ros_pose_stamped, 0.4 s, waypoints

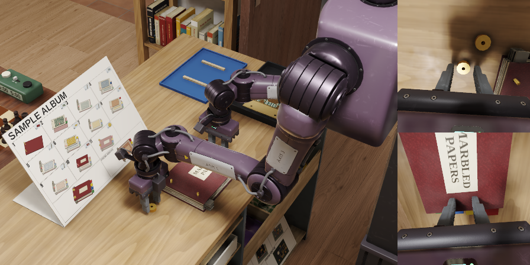R 434 -35 49, 0 0 -100, 100 0 0, 30. L 482 228 29, -1 0 -100, -3 -100 0, 36. Base. Camera -229 1032 1204, 43 -62 -65, -83 -56 0
right_pose: {position: {x: 0.4340, y: -0.0352, z: 0.0495}, orientation: {x: 0.706, y: 0.708, z: -0.001, w: 0.001}}
right_gripper: {position: 0.0296}
left_pose: {position: {x: 0.4819, y: 0.2281, z: 0.0287}, orientation: {x: 1.000, y: -0.017, z: -0.005, w: 0.000}}
left_gripper: {position: 0.0359}
base: {forward: 0.0000, left: 0.0000, turn_left: 0.000}

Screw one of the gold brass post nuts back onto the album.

right_pose: {position: {x: 0.4334, y: -0.0355, z: 0.0473}, orientation: {x: 0.706, y: 0.708, z: -0.002, w: 0.000}}
left_pose: {position: {x: 0.4822, y: 0.2280, z: 0.0157}, orientation: {x: 1.000, y: -0.018, z: -0.005, w: 0.000}}
base: {forward: 0.0000, left: -0.0001, turn_left: 0.000}
